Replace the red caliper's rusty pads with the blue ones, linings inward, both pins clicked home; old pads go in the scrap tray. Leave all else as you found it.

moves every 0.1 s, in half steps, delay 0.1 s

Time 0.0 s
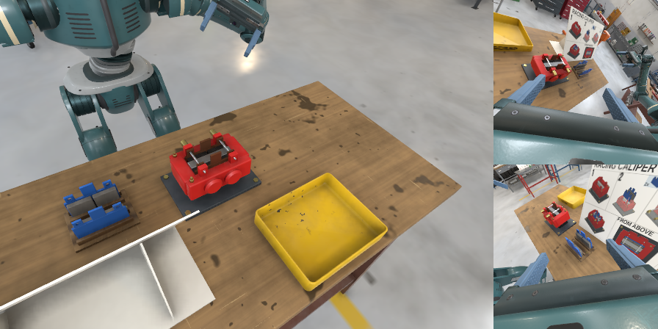C548 R386594337586550504503501400110e304612385 L493586425466540415410460517110e514620522

hold
B503503500
B510509500
B520518500
B528525499
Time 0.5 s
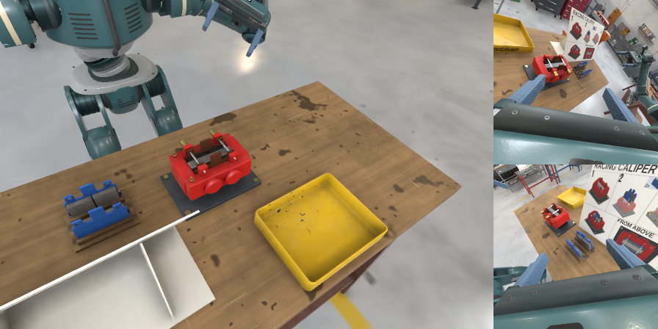C548 R388594337586550504503501400110e306612385 L496586425466540415410460517110e516620522

B533530499
B534530499
B531528500
B524522500
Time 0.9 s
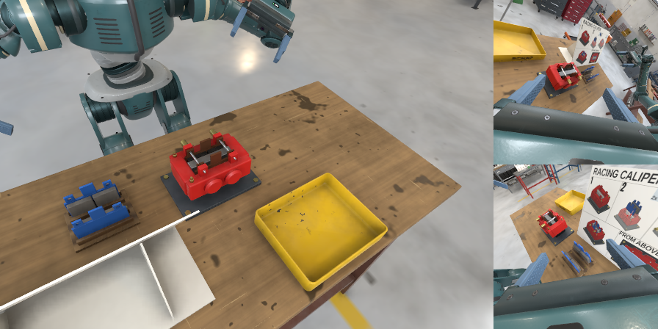C548 R406594332586550503503501400110e322612380 L514586420466540415410460517110e533620517

B514513500
hold
hold
hold
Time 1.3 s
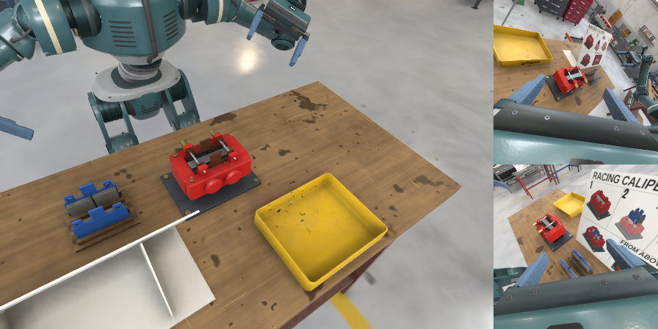C548 R413594330586551504503502400110e332612378 L521586418466540415410460517110e542620515

hold
hold
hold
R519502516502508505460 L508510493508494497460
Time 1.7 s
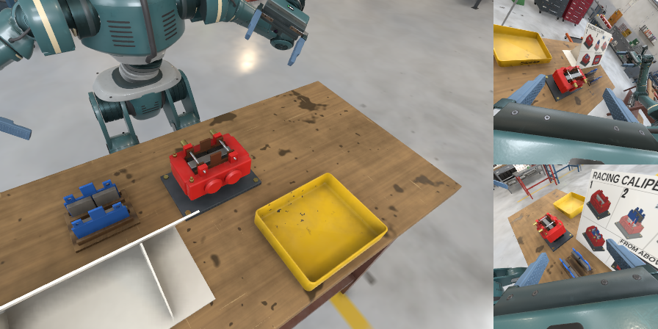C548 R413594330586550503503501400110e331612378 L520586418466540415410460517110e541620515

R541504534506516510460 L516520486516488495460
R563508552508522515460 L524530479523484494460
R576510563509526518460 L530538472529480492460
R584508569510530521460e505452473 L533542470530478490460
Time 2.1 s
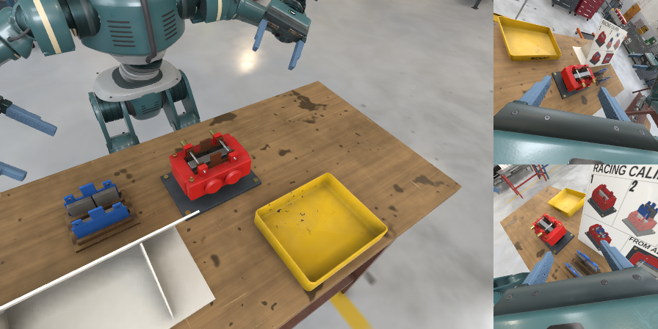C548 R422596338582558496491505401084e330609379 L524591415475552418408462504085e545614515

R584508572510532521460e543476450 L534540473530476489460
R584510574512530520460e584504433 L534540473532478490463
R584512574512530520500e618512423 L532540472532478490500
R584510572511532522500 L532540472532478490500
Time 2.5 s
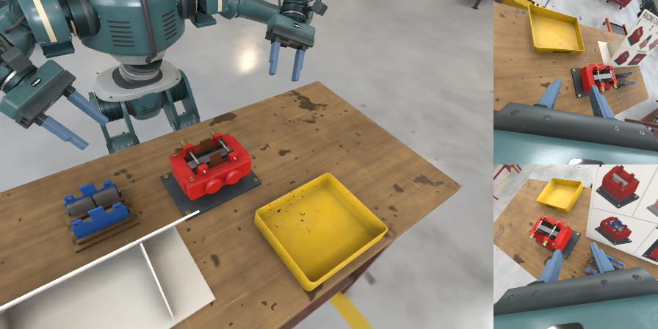C548 R439598353570570484468510406048e338604369 L531599409491570430407470481049e550606508

R584508574510532521500 L532538473532476490500
R581506575510530521500e658466446 L531538475530476489500
R582508578510532521500e653436459 L531538475530478489500
R583510576510532521500e641412475 L531536475532478490500e500486435
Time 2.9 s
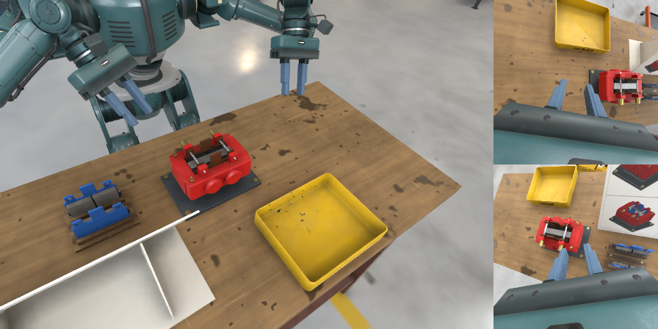C548 R456600368553581475446509416030e369602356 L537608403507585447410483461034e552605492

R583514576511532522500e632404493 L530534477531478491500e500472442
R580522568512530520500e621408510 L523528480524482492500e502466461
R582534560511530519500e612418523 L518520487517488493500e504466475
R583548544512526517500e596432531 L510510494509492496500e504476488
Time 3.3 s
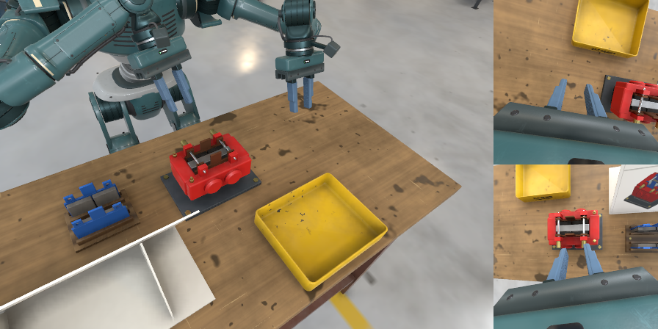C548 R473604383534589470428505431030e397583354 L543614399518593467416498446034e552600480

R581560530511524514500e583448535 Le503486499
R564556515508518511500e563474530 L500500500500500500500
R546544506505512507500 L500500500
R526526502
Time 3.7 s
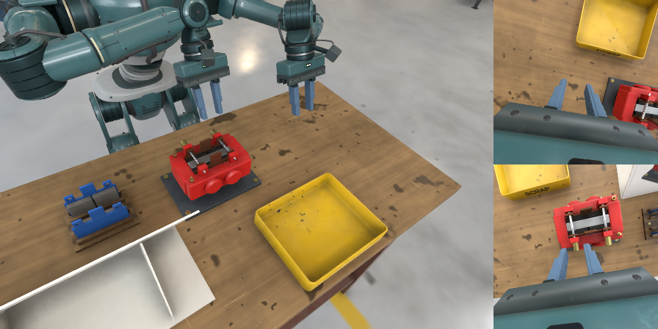C548 R488614388520593470417499444030e415572361 L544615398520593470417500444034e552597479

R509512500
R502502501
hold
hold
R498516499500500500495
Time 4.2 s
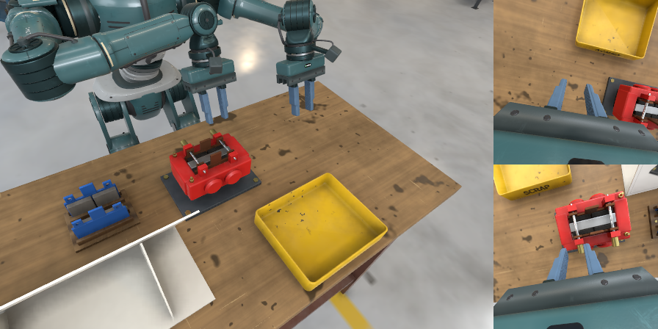C548 R490617389519594471417500445030e418573362 L543615398520593470417500445034e552597479

R494534499
R494546499
R494546499
R494542499
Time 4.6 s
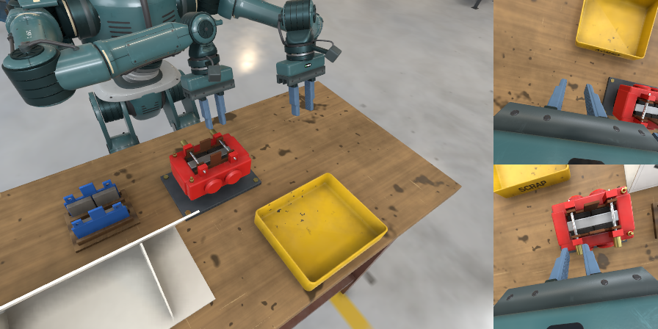C548 R489622388519594471417500445025e418576361 L544615398520593470417500445034e552597479

R494536499
R496530500502498501500
R496530500505500503475
hold
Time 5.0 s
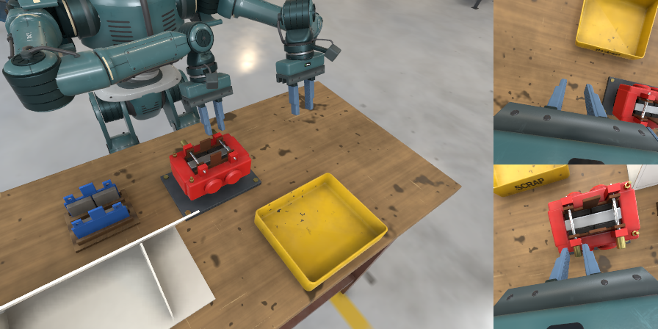C548 R489626388521593469417500444025e417578361 L543615398520593470417500445034e552597479

hold
hold
hold
hold
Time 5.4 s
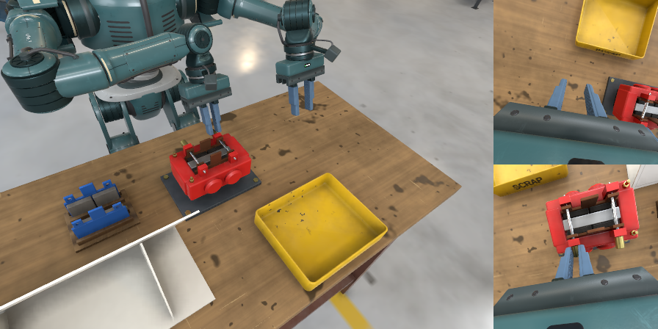C548 R488627388520593470417500445011e416579360 L543615398520593470417500445034e552597479

R502526501503498504500
hold
hold
R490526515
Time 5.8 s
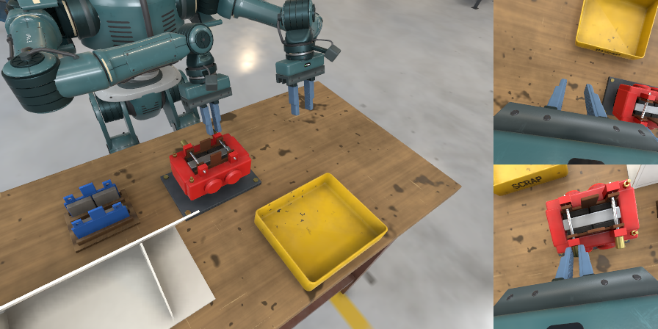C548 R488627388520593470417500445011e417579361 L543615398520593470417500445034e552597479

R480524530
R468524549
R458524564
R465520552
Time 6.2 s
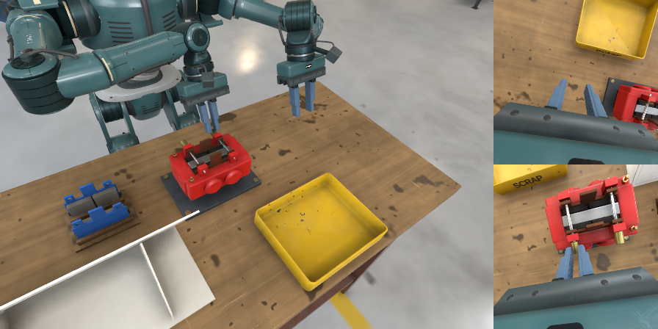C548 R485627392521593470417500444005e417579360 L544615398520593470417500445034e552597479

R475506541
R485500526
R493498510
hold
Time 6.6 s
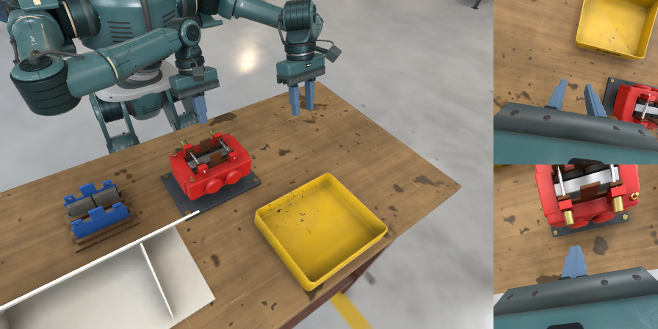C548 R479630401519594471417500444000e418580361 L543615398520593470417500445034e552597479

R500500500
hold
R500500500500500500528 L500500500
hold
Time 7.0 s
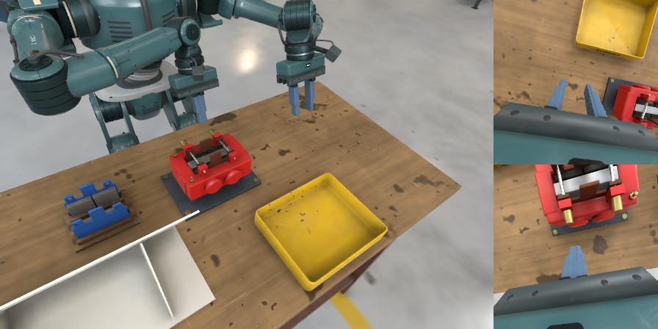C548 R479629401519594471417500444000e418580361 L543615398520593470417500445034e552597479

hold
hold
hold
hold
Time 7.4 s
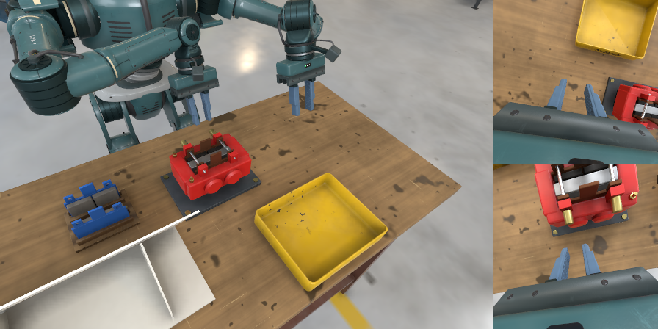C548 R479629401519594471417500444028e418580361 L544615398520593470417500445034e552597479

hold
R508500488
R519500472
R525502459
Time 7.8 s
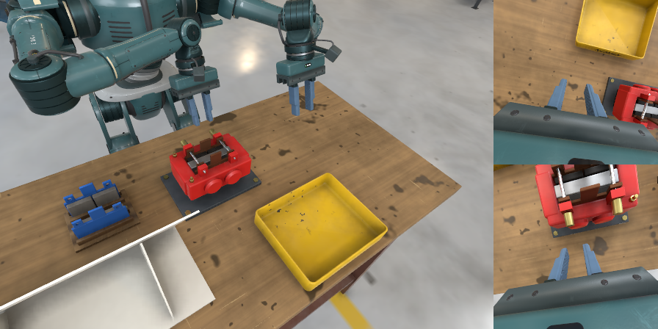C548 R480629399519594471417500444028e418580361 L543615398520593470417500445034e552597479

R526502457
R525500459
R523500464
R516500477
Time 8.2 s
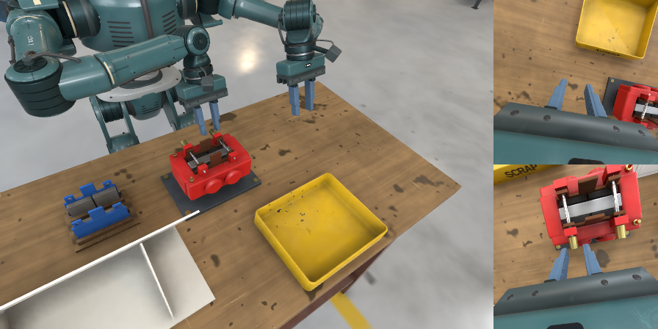C548 R486629391519594471417500444028e417580360 L543615398520593470417500445034e552597479

R507500490
hold
R500500500
R500500500500500500472
hold
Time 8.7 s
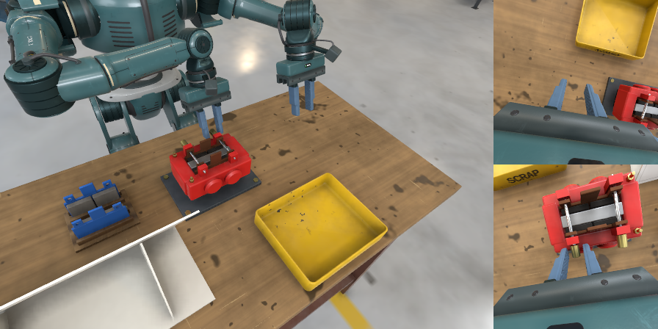C548 R487629389519594471417500444028e416580360 L543615398520593470417500445034e552597479

hold
hold
hold
hold
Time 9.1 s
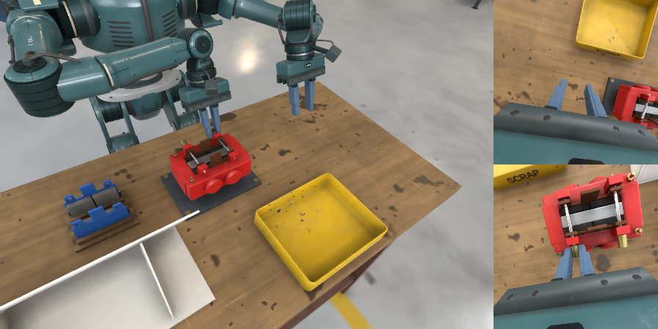C548 R487629389519594471417500444013e416580360 L544615398520593470417500445034e552597479

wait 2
R490500515
R481500528
R471500544
R467500553
R465500556
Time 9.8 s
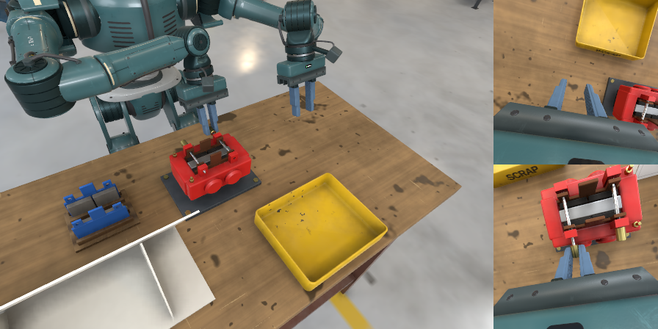C548 R485629392520594471417500444013e417580360 L544615398520593470417500445034e552597479

R465500556
R467500551
R476498539
R487500520
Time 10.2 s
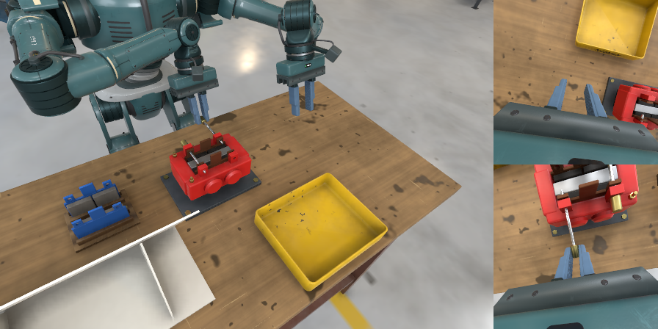C548 R478630402519594471417500444013e419580361 L543615398520593470417500445034e552597479

hold
R498500504
hold
hold
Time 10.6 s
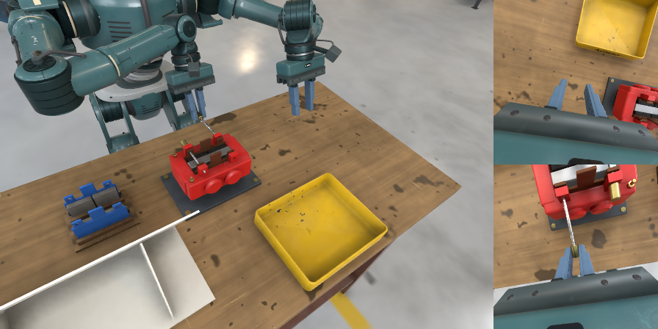C548 R476630405519594471417500444013e419580362 L543615398520593470417500445034e552597479

hold
R501502498499500497500
R501504498496500495500
R501506498494500495500
R500506500493500496500
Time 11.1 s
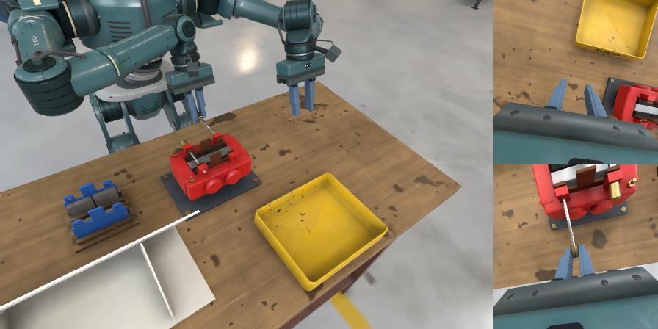C548 R476630405520593470417500444013e419581362 L543615398520593470417500445034e552597479

R500506500493500496500
R500506500495500497500
R500504500496500498500
R500502500498500499512
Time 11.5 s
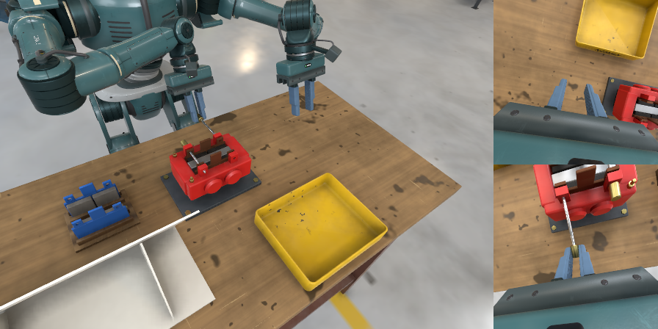C548 R477631405523591466417500444013e420581362 L544615398520593470417500445034e552597479

hold
hold
hold
hold
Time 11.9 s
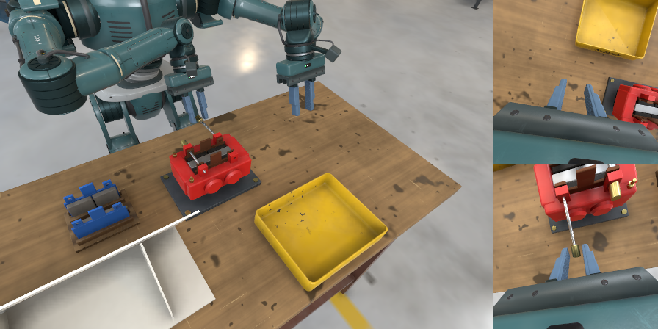C548 R477631405523591465417500444025e421581363 L543615398520593470417500445034e552597479

hold
R500478500500500500503
R499458497e494456499
R498444486e480436494
R495448470502500501500e467446490
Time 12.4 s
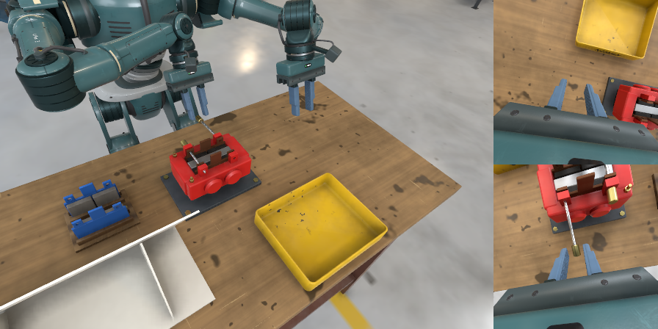C548 R477627404523591465417500444028e420577363 L544615398520593470417500445034e552597479

R488466444505500503500e445480476
R482486421507500504500
R479498409506500505500
R480502411506500505500
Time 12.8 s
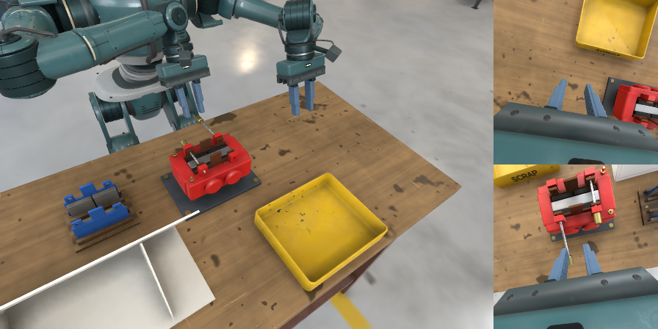C548 R474620394522592468417500444028e410571358 L544615398520593470417500445034e552597479

R484502429
R488502449504500502500
R494500472
R498500490
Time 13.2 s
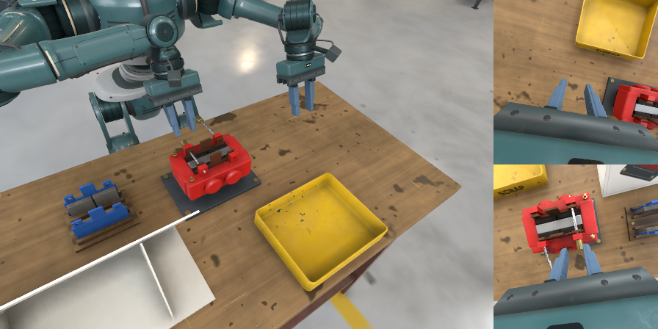C548 R471620379520594471417500444028e397573354 L543615398520593470417500445034e552597479

R501500498
hold
hold
hold
R500518500
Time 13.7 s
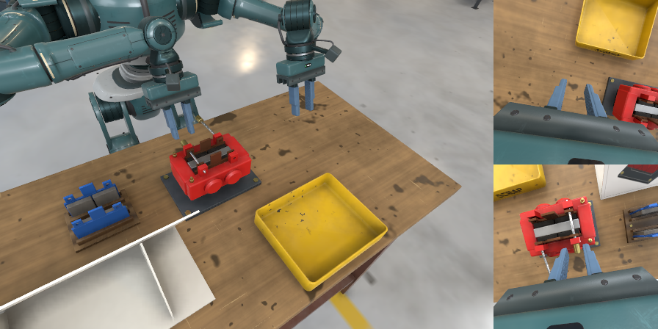C548 R471620377519594472417500444028e396573354 L543615398520593470417500445034e552597479

R498538499
R498548499
R498540499
R500526500
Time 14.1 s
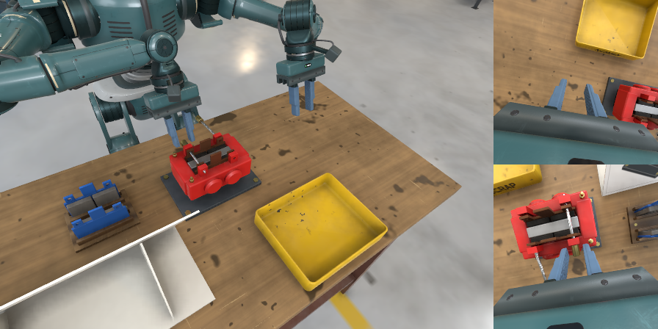C548 R471627377519594472417500444028e396577354 L543615398520593470417500445034e552597479

hold
hold
hold
R500500500500500500472
hold
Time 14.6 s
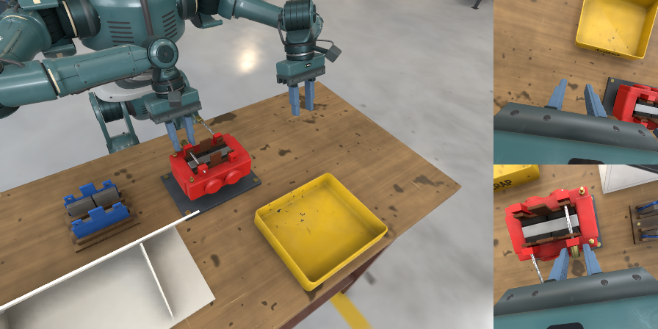C548 R471629377519594472417500444028e396579354 L543615398520593470417500445034e552597479

hold
hold
hold
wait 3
R490500515
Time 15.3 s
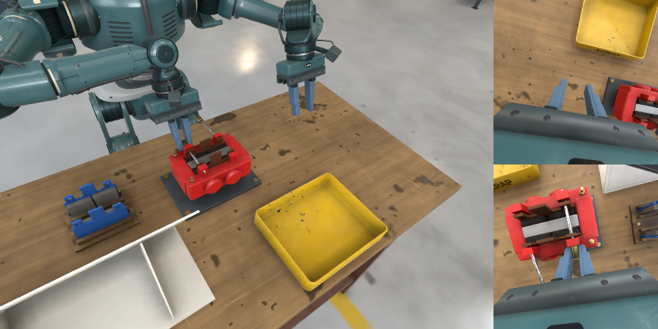C548 R471630377519594472417500444013e396579354 L543615398520593470417500445034e552597479

R480500530
R470498545
R465498552
R464498553
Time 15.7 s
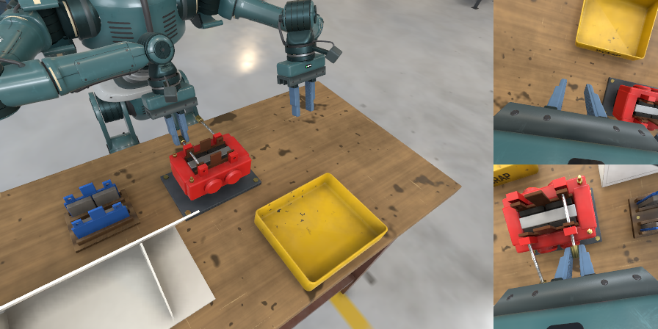C548 R468630382520594471417500444013e396579353 L544615398520593470417500445034e552597479

R464498553
R467498551e512488504
R475498541e512488504
R487500520e506498501
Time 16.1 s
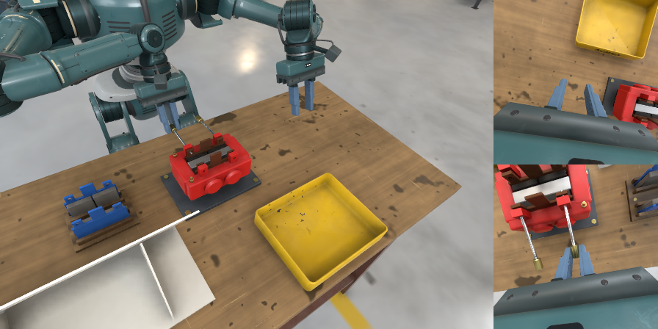C548 R461629392519594471417500444013e397578354 L543615398520593470417500445034e552597479

hold
R499500502
R499500502
hold
